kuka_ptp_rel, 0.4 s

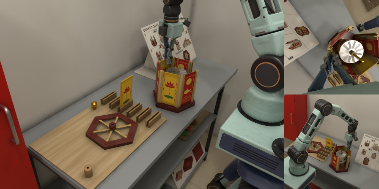R joints 16 30 -6 99 3 51 -96, 499 -180 998, -1 -1 -100, -96 29 1, 4. Torso joints 406. Base. Camera -48 745 1501, 50 -67 -55, -79 -61 4

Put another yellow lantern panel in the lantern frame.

PTP_REL {A1 0.12, A2 -0.06, A3 0.07, A4 0.08, A5 0.14, A6 -0.07, A7 -0.17}
GRIP(17.5)
